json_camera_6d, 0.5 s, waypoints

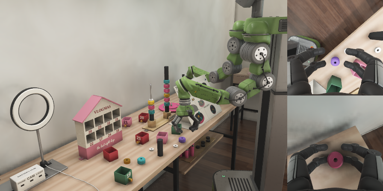R 375 -47 2368, -21 69 69, 88 -17 44, 29, tips 18 -24 129, 18 21 129, -18 25 130, -18 -26 130. L 227 195 1336, 6 99 15, -99 8 -13, 46, tips 18 31 131, 18 -31 131, -18 -31 130, -18 31 130. Base. Camera 674, -4 -96 -29
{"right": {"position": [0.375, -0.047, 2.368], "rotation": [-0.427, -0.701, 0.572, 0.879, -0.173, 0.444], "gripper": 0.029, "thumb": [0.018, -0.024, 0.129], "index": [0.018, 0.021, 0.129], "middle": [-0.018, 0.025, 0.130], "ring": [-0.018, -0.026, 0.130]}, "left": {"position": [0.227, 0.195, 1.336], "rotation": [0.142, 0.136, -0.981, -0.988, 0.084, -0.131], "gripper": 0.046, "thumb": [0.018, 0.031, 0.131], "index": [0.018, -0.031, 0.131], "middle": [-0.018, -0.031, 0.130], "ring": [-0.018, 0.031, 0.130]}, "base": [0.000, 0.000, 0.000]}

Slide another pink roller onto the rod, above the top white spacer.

{"right": {"position": [0.374, -0.069, 2.358], "rotation": [-0.430, -0.699, 0.572, 0.875, -0.167, 0.454], "gripper": 0.033, "thumb": [0.018, -0.025, 0.130], "index": [0.018, 0.024, 0.131], "middle": [-0.018, 0.024, 0.130], "ring": [-0.018, -0.025, 0.130]}, "left": {"position": [0.227, 0.195, 1.336], "rotation": [0.142, 0.136, -0.981, -0.988, 0.084, -0.131], "gripper": 0.047, "thumb": [0.018, 0.032, 0.132], "index": [0.018, -0.030, 0.131], "middle": [-0.018, -0.031, 0.130], "ring": [-0.018, 0.031, 0.130]}, "base": [0.000, 0.000, 0.000]}
